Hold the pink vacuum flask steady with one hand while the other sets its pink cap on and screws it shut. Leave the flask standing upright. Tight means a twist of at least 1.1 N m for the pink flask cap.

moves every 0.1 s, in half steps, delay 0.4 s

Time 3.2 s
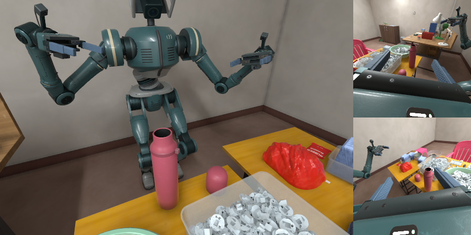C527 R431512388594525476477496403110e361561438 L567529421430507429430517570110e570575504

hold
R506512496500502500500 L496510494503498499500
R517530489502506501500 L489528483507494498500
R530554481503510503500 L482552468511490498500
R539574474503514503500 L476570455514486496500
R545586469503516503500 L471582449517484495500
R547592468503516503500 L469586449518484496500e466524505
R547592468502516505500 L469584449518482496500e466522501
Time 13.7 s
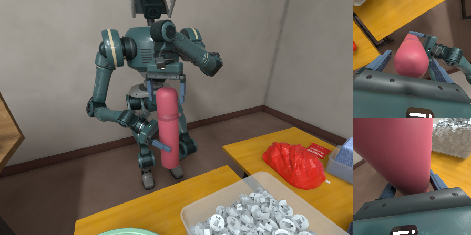C527 R494602388587542474471500404076e390587452 L489555388500600499405500530104e536531438

L500498500500424500500e526458499
L500498500500406500500e528448499
L499498502500406500500e523446500
L499498502501404498500e519442500
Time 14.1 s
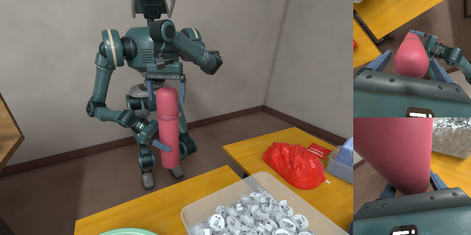C527 R494601388587542474471500404076e390587452 L489555388500600500404500529104e536530438

Re500500500 L500498500501404498500e514452503
L500500500500406500500
L500500500500406500500e504484501
L499500502500406500500e504480501
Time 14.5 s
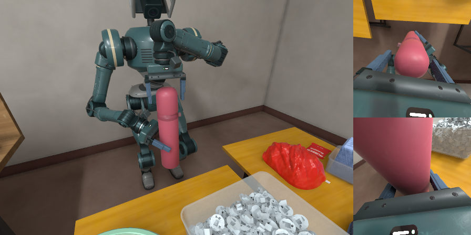C527 R494601388587542474471500404076e390587452 L489555388500600500405500470104e541520438

L500498500501404498494
L499498502501404498500
L500500500500410500460
L503508497500444500460
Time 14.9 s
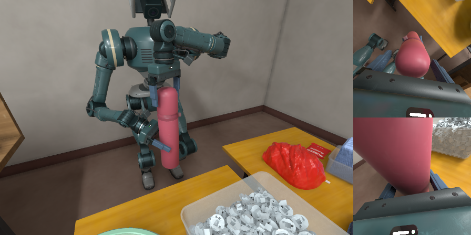C527 R494602388587542474471500404076e390587452 L489555388500600500452500412104e543512438

L507514492500478500460
L505514493500496500460
L503510497500502500490
L501508498498506499490
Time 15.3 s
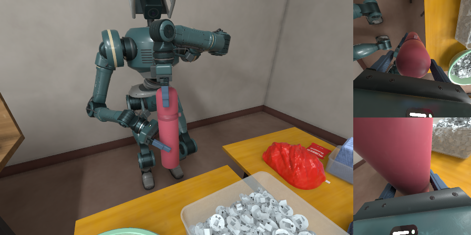C527 R494601388587542474471500404076e390587452 L489555388500600500515500401085e543512438

L501506498498518499490
L501506498498552499500
L501506498497586501500
L500506500496604501500
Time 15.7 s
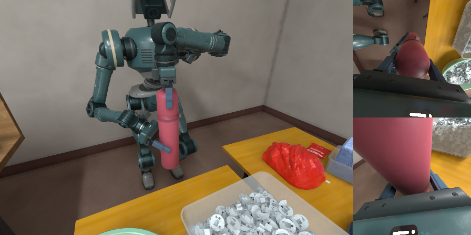C527 R494602387586543474471501404076e390587451 L490556387500600501519501402077e543512438

L500506500497608501500
L500506500497610501500
L501506498497610501500
L500506500497608501500
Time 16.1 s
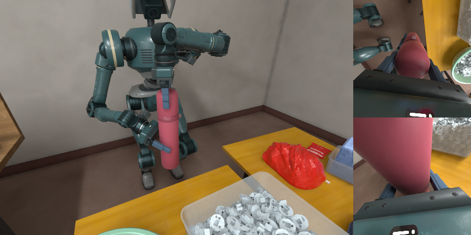C527 R494602388586543474470501404076e390587451 L490556387500600501486501401077e543512438

L500506500497608501500
L500506500497610501500
L502506501499608502500
L502506501499608502500
